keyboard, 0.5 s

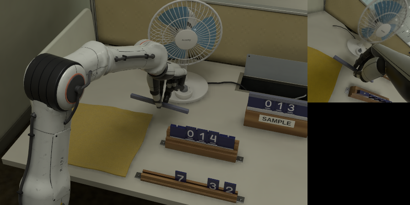R 18 913 1220, 0 100 2, 41 -2 91, 7, tips 21 49 177, 34 78 178, 9 78 178, -14 60 80, -31 60 72. Base. Camera 1046, 0 60 80, 100 1 0

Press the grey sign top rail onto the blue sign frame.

> d88 f1 s70 q5 x7
